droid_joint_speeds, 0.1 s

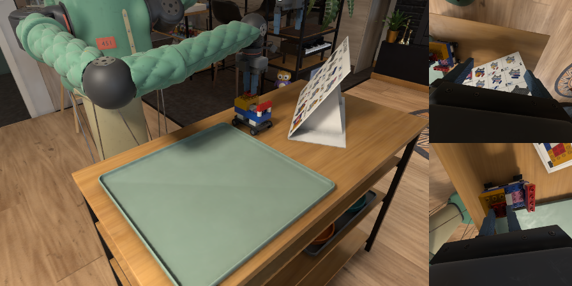R joints 86 -3 -86 100 -94 95 9, 537 327 148, 0 0 -100, 100 7 0, 25. L joints 31 123 -31 128 115 -76 17, 438 600 300, 0 0 -100, 0 100 0, 110. Torso joints 611. Base. Camera 1260 -321 558, -69 46 -55, 57 82 -3

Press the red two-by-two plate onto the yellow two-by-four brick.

[0.00, -0.01, 0.00, 0.00, 0.00, 0.00, 0.00, 1.00, 0.01, 0.00, -0.01, 0.00, 0.00, 0.00, -0.01, 0.00, -0.001, 0.000, 0.000, 0.00]
